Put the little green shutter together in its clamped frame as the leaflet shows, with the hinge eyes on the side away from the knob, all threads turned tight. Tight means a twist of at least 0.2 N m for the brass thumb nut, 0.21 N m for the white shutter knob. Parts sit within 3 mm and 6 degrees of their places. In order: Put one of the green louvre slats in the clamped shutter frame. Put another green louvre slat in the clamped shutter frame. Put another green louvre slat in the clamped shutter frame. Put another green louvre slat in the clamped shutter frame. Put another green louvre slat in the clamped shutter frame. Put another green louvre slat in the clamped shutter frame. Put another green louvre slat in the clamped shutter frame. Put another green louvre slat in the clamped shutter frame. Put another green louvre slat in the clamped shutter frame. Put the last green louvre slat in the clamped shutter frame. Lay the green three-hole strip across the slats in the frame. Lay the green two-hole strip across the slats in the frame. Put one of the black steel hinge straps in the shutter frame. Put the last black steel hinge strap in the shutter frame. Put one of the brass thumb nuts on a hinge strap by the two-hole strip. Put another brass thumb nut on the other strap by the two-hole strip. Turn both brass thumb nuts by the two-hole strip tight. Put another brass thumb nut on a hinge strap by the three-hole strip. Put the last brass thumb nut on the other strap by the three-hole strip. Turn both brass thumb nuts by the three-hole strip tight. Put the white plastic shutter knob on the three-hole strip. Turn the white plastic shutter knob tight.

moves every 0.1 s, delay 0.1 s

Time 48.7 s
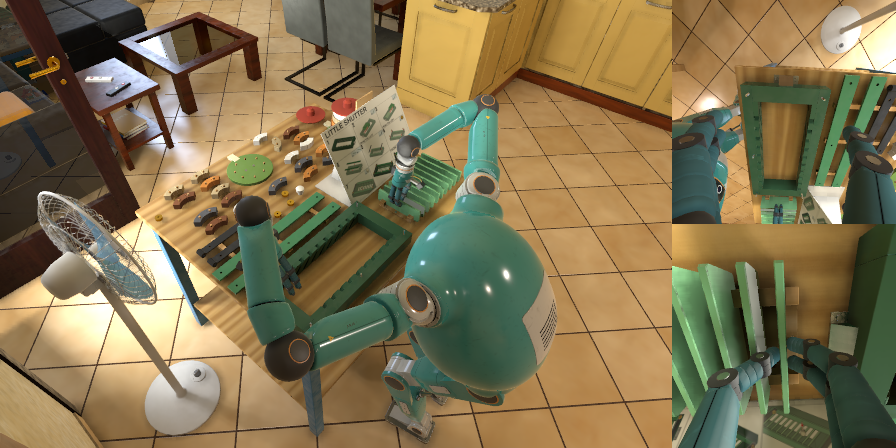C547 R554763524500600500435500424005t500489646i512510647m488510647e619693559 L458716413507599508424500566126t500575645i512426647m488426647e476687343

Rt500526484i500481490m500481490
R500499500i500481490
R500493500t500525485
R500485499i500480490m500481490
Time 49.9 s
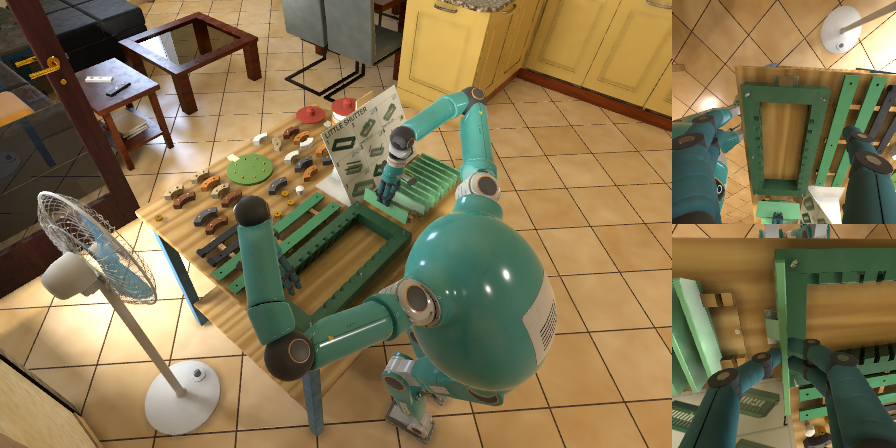C547 R539747505488598488435483426002t500491644i512510646m488509646e607685558 L458716413507599508424500566126t500575645i512426647m488426647e476687343

R464502458489501511500
R464502458489501510500
R464503459490500510500e463499493
R464503458490500511500e464499492
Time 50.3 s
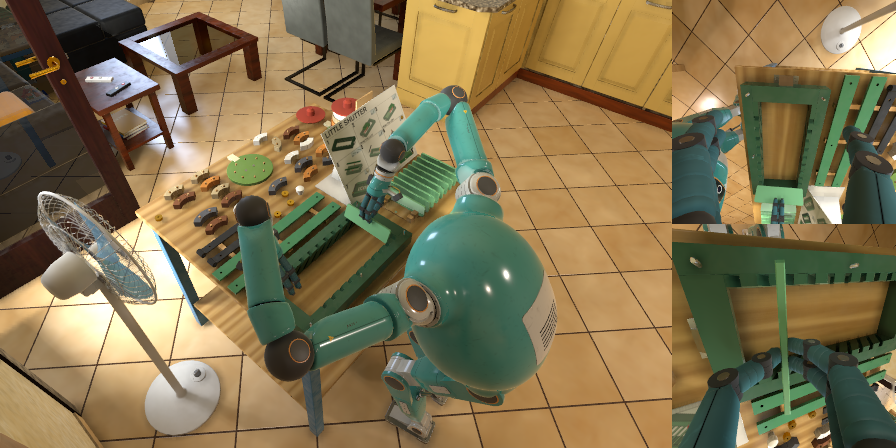C547 R522748487474593474438463430002t500491644i512510646m488509646e591683556 L458716413507599508424500566126t500575645i512426647m488426647e476687343

R464502458489500511500e463502490
R465503459489500510500e462505488
R465504459489501510500e462508487
R464503459489501510500e462510485
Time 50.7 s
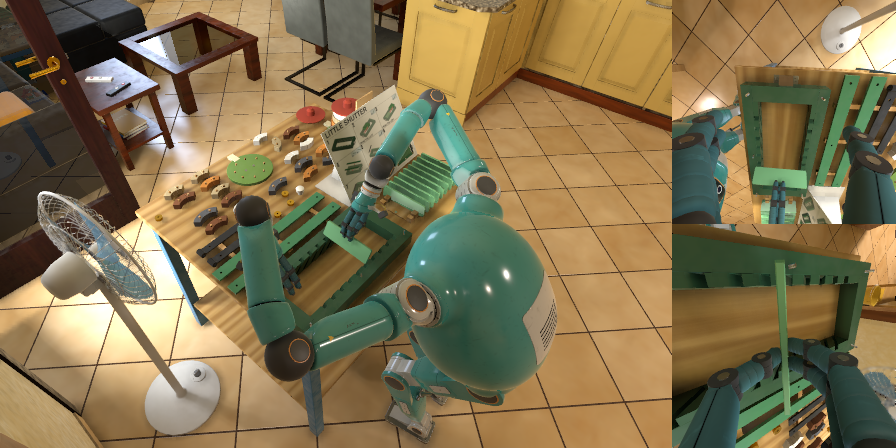C547 R507749468461583461445445437002t500491644i512510646m488509646e574684551 L458716413507599508424500566126t500575645i512426647m488426647e476687343

R464502458490500511500
R464503459490500511500
R467506462491500509500
R471510467493501506500
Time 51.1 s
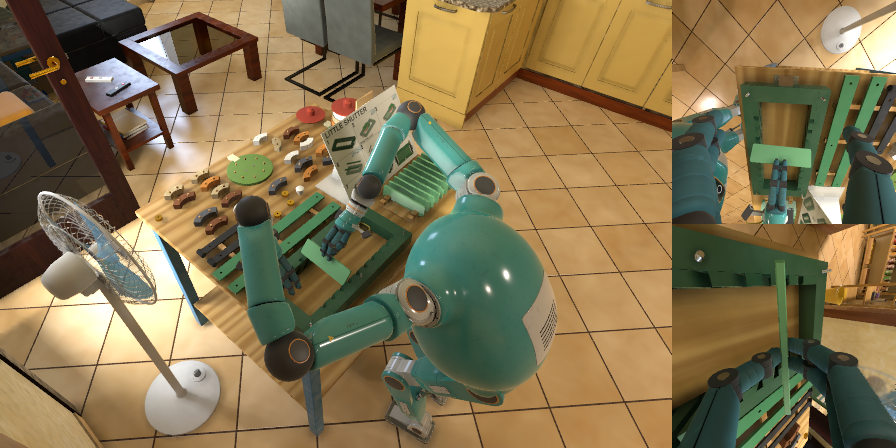C547 R491750450450570450454429447002t500491644i512510646m488509646e557689544 L458716413507599508424500566126t500575645i512426647m488426647e476687343

R479510476496501504500
R487509486
R494505494
hold
